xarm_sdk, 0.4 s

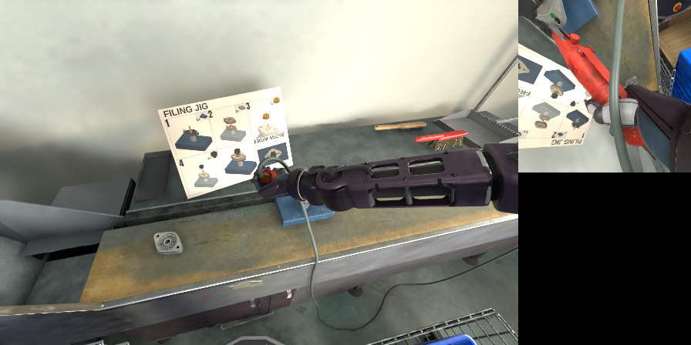R 464 162 230, 57 82 7, -38 33 -86, 0, tips 46 50 81, 21 42 96, 6 21 71, -6 22 73, -16 23 70. Base. Head 22 45. Camera 128 30 578, 66 26 -71, 37 -93 0
arm.set_servo_cartesian([464.3, 162.1, 230.3, -85.6, 30.2, -32.6])
arm.set_gripper_position(0)
arm.move_thumb(45.7, 49.8, 81.1)
arm.move_index(20.6, 41.5, 96.5)
arm.move_middle(5.5, 20.8, 71.0)
arm.move_ring(-5.7, 21.7, 73.4)
arm.move_little(-15.9, 23.5, 69.7)
base.move(0.0, 0.0, 0.0)
head.move(21.6, 45.1)

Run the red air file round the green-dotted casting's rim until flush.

arm.set_servo_cartesian([464.6, 159.0, 230.4, -87.9, 29.8, -34.9])
arm.move_thumb(39.3, 64.0, 69.0)
arm.move_index(17.8, 35.7, 93.6)
arm.move_middle(5.7, 21.5, 66.9)
arm.move_ring(-5.9, 21.7, 72.2)
arm.move_little(-13.1, 20.5, 62.7)
base.move(0.2, -0.1, 0.0)
head.move(21.5, 45.1)
